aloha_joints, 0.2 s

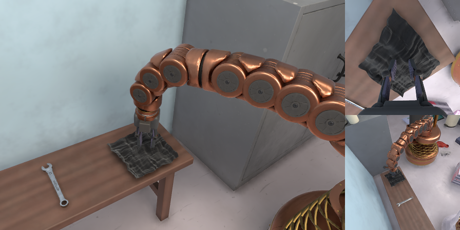R joints 34 25 11 6 -10 26 70, 492 -558 364, -5 -8 -100, -84 54 0, 31. Torso joints 116. Camera 779 65 1023, -40 -67 -62, -89 45 9
[0.594, 0.436, 0.187, 0.100, -0.182, 0.462, 1.215, 0.32, 0.116]

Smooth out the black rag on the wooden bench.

[0.587, 0.452, 0.174, 0.076, -0.203, 0.474, 1.237, 0.09, 0.116]
